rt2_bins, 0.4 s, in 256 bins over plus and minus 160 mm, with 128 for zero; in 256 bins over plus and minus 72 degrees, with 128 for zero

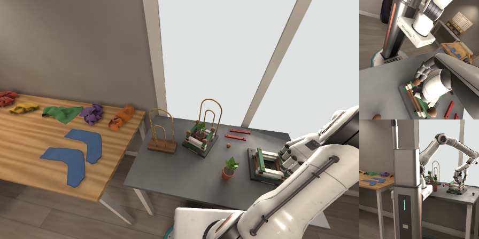R 363 -362 144, -1 0 -100, -39 92 1, 31, tips 21 41 176, 34 93 178, 9 93 177, -14 56 91, -30 56 83. Base. Camera 23 158 792, 71 3 -70, 4 -100 0

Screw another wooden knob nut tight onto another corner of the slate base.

0 128 128 129 128 128 128 195 128 127 128 128 129 128 128 128 128 128 129 129 127 128 129 128 128 128
